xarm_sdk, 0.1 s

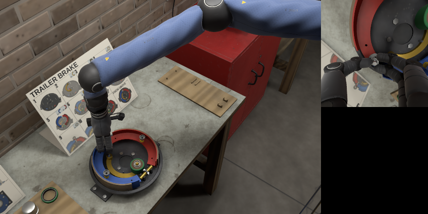R 963 -27 69, 1 0 -100, -44 90 0, 6, tips 0 -18 158, 15 13 160, -15 9 159. Base. Camera 519 645 1140, 21 -63 -74, -95 -30 -1
arm.set_servo_cartesian([963.3, -26.7, 68.7, -179.9, 0.3, -153.7])
arm.set_gripper_position(36)
arm.move_thumb(0.0, -17.5, 157.9)
arm.move_index(15.2, 13.5, 160.4)
arm.move_middle(-15.2, 9.3, 159.5)
base.move(0.0, 0.0, 0.0)

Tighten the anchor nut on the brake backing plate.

arm.set_servo_cartesian([962.6, -27.3, 68.1, -180.0, 0.3, -168.2])
arm.set_gripper_position(0)
arm.move_thumb(0.0, -11.9, 155.1)
arm.move_index(15.2, 8.3, 157.5)
arm.move_middle(-15.2, 6.1, 157.7)
